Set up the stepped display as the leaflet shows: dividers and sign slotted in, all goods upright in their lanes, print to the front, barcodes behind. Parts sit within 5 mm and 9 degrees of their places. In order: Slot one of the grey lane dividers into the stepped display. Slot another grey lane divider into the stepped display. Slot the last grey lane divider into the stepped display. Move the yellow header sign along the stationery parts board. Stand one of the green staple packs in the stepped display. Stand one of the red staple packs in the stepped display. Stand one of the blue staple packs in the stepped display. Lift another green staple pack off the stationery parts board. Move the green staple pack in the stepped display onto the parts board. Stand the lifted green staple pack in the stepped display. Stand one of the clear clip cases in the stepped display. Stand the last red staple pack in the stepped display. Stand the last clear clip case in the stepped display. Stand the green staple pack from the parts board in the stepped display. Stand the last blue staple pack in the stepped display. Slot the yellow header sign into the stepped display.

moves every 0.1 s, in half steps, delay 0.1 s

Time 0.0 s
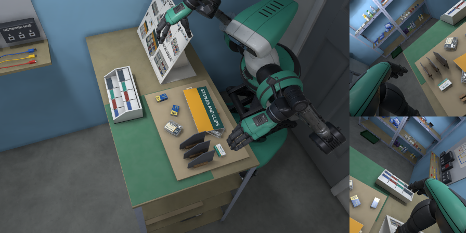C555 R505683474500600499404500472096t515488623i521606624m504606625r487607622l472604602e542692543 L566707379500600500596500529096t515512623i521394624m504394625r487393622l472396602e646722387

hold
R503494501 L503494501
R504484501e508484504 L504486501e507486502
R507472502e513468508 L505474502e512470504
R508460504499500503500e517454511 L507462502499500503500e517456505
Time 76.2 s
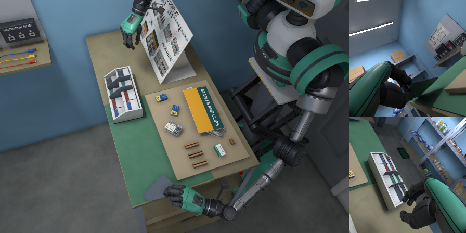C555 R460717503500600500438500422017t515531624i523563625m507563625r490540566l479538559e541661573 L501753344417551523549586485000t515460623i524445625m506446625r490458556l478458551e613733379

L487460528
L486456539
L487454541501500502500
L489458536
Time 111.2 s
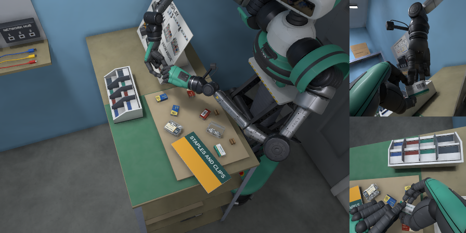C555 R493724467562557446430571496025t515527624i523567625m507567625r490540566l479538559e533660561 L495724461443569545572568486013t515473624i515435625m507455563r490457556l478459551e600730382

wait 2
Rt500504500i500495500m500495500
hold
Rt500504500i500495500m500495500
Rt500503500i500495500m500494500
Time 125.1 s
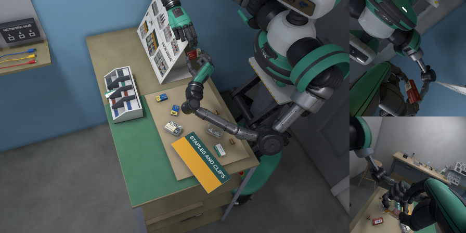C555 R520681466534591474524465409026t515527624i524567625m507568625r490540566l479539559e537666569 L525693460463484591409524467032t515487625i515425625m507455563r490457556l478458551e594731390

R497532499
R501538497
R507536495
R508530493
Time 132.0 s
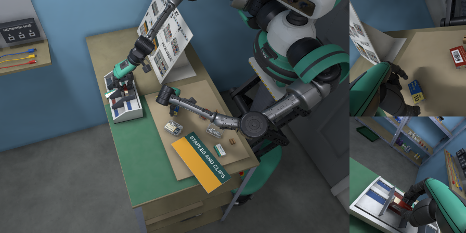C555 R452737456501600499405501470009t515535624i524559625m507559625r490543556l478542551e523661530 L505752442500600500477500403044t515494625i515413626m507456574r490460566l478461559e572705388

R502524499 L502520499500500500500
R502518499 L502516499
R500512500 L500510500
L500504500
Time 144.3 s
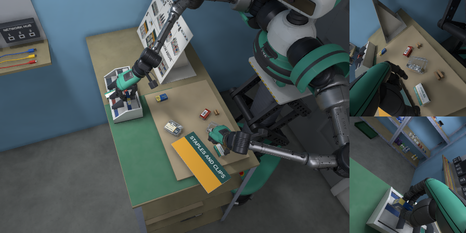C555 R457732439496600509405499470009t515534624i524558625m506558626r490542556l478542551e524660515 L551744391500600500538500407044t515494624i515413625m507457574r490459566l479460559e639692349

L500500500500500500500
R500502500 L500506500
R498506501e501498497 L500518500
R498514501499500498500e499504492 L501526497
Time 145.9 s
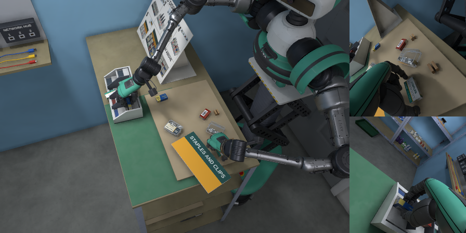C555 R457744440497600509405500470009t514534624i523558626m506558625r490543556l478542551e523666513 L551757391500600500538500407044t515494624i515413625m507457574r490459566l479460559e638697350

hold
hold
R500498500
hold
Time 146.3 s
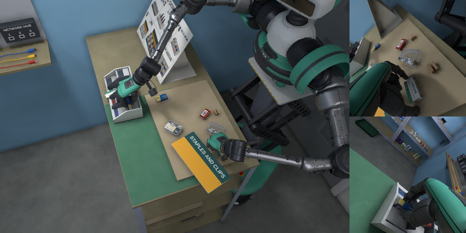C555 R457744440497600509405500470009t514534624i523558626m506558625r490543556l478542551e523666513 L551757391500600500538500407044t515494624i515413625m507457574r490459566l479460559e638697350

hold
Rt500507498i500497499m500497499 Lt500495500i500505500
Rt499500500i500499500m500499500
Rt500499500i500501500m500501500 Lt500495500i500505500
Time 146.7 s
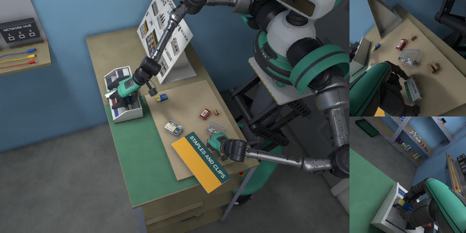C555 R457744440497600509405500470010t514534624i523558626m506559625r490543556l478542551e523666513 L551756391500600500538500407040t515491624i515415625m507457574r490459566l479460559e638697350

Rt500499500i500502500m500502500 Lt500496500i500505500
Rt500499500i500503500m500502500 Lt500496500i500505500
Rt500498500i500503500m500503500 Li500505500
Rt501496500i500504500m500504500r500498503l500499503 Lt500497500i500505500
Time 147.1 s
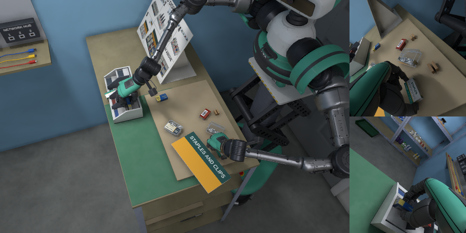C555 R457744440497600509405500470014t514532625i523561626m506561625r490543556l478542551e523666513 L551756391500600500538500407033t515487624i515421625m507457574r490459566l479460559e638697350

Rt501497500r500499503 Li501503500
Rr500498507l501498506 Lt501493499i501507499m500500498r500500498l500500499
Rr500499505 Lt501487499i501512498m500500497r500500497l500500497
Rr500500503l500500503 Li501512498m500500497r500500497
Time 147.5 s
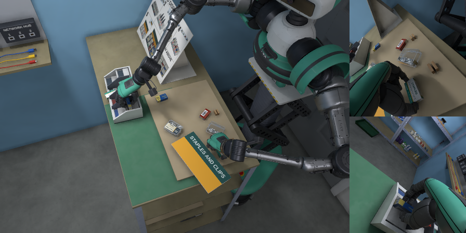C555 R457744440497600509405500470021t515529625i523564626m506564625r490541562l478540556e523666513 L551756391500600500538500407031t515486624i515423625m507457573r490459565l479460559e638697350

Rr500500502l500500502 Lt501486498i501513498m500500497r500500497l501499498
Rr500500502 Lt501486498m500500497r500500497l501499498
Lm500500497r500500497l501499498
Rr500499501l501500501 Li502514498m500500497r500500497l500500498
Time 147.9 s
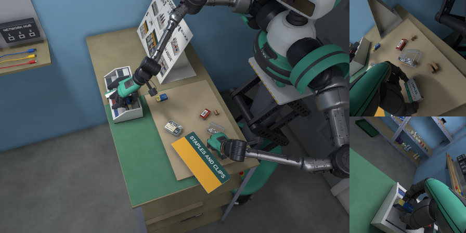C555 R457744440497600509405500470021t515529625i523564626m506565626r490541565l478539559e523666513 L551756391500600500538500407030t515485624i515423625m507457569r490459561l479459555e638697350

R500488500t500496500i501505500m500505500r500499501
R500470500t500490500i501510500m500510500 Lm500500497r500499497l500500498
R492452507500498500500t500485500i500515500m500515500e501478510
R479444520499496498500t500485500i500515500m500514500e502474518
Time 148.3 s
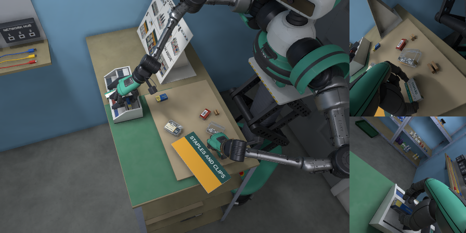C555 R456739440497600509405499470035t515522625i524572626m506572626r490540566l479539559e523665513 L551756391500600500538500407030t515485624i515423625m507457565r490459558l479459553e638697350

R458452536497490499500 Lm500499498r500499498l500499499
R433476556498484501500 L501500502
R417494570498480501500
R413504573498480501500
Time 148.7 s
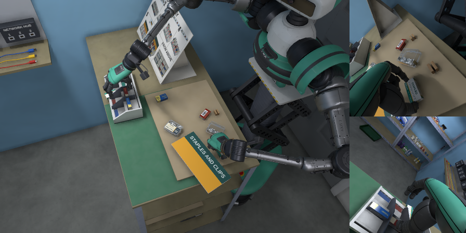C555 R446732449496600508408500462059t514510625i524584626m506583626r490540566l479539559e523663519 L551757391500600500538500407030t515485624i515423625m507456563r490458556l478458551e638697350

R426516562498482501500
R448530544499486503500
R470544523499492503500
R488550508
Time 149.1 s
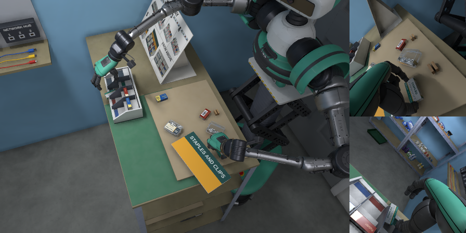C555 R432738460496600505413499451059t514510625i524584626m506583626r490540566l479539559e521675520 L551757391500600500538500407030t515485624i515423625m507456563r490458556l478458551e638697350

R498548501e502520487
R500534500
R500520500
hold
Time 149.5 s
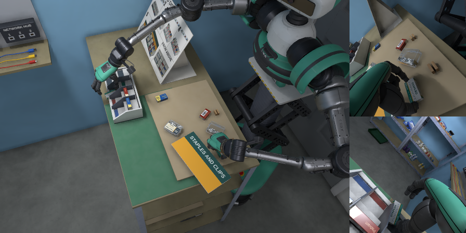C555 R431745461496600505413499450059t514510625i524584626m506583626r490540566l479539559e522678518 L551757391500600500538500407030t515485624i515423625m507456563r490458556l478458551e638696350

hold
hold
hold
Re500486494
R502500499e500478489
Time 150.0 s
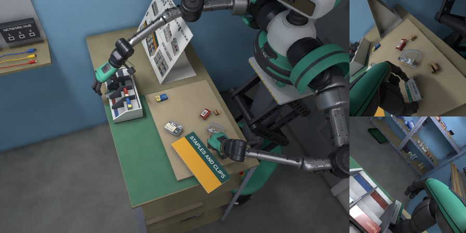C555 R431746460496600505413499451059t514510625i524584626m506583626r490540566l479539559e522678518 L551757391500600500538500407030t515485624i515423625m507456563r490458556l478458551e638696350

Re499478485
Re499482485
Re501482485
hold
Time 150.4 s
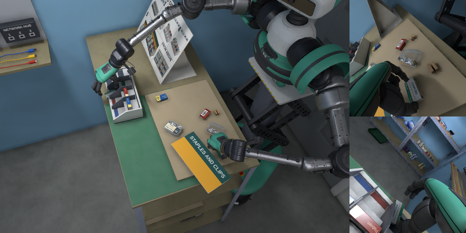C555 R431746460495600505413499450059t514510625i524584626m506583626r490540566l479539559e522674515 L551757391500600500538500407030t515485624i515423625m507456563r490458556l478458551e638696350

hold
R501500502
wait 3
R500500500 Lt502486498m500499500r499499500l500500499
R500506500
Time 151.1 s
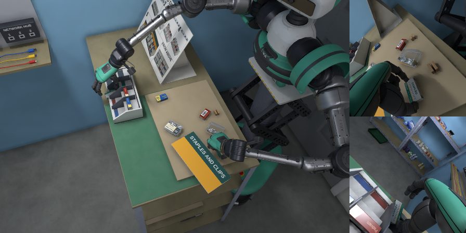C555 R431746460495600505413499450059t514510625i524584626m506583626r490540566l479539559e522673515 L551757391500600500538500407030t515485624i515423625m507456563r490458556l478458551e638696350

R499510498
R497510499
R497510499
R499512498
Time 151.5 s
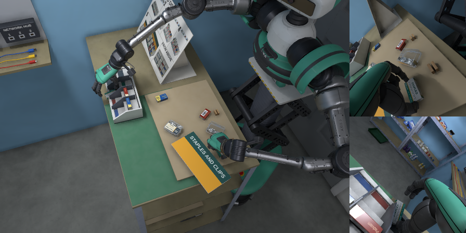C555 R431748460495600505413499450059t514510625i524584626m506583626r490540566l479539559e522674514 L551757391500600500538500407031t516485624i515423625m507455563r489457556l478458551e638696350

R499510498
hold
R500502500e499512504
R502504499e498512505
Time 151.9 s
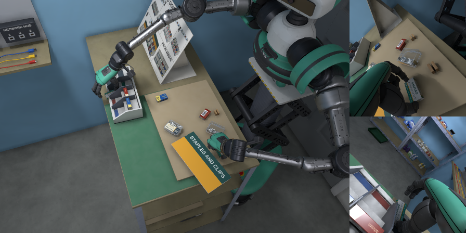C555 R431749460495600505413499450059t514510625i524584626m506583626r490540566l479539559e522676513 L551757391500600500538500407031t516485624i515423625m507455563r489457556l478458551e638696350

Re497508503
R500502500
hold
R500502500
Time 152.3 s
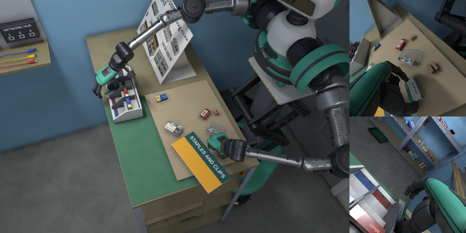C555 R431750460495600505413499450059t514510625i524584626m506583626r490540566l479539559e522678514 L551757391500600500538500407031t516485624i515423625m507455563r489457556l478458551e638696350

hold
R500502500
R501502502t501500500
R501504502
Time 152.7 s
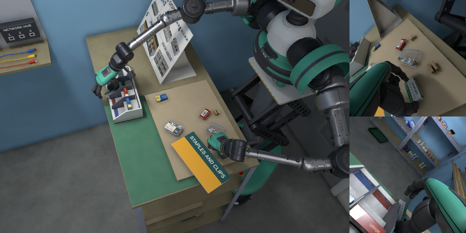C555 R431751460495600505413499450059t514510625i524584626m506583626r490540566l479539559e522679513 L551757391500600500538500407031t516485624i515423625m507455563r489457556l478458551e638696350

R500500500
hold
Rt501500500
R500500500
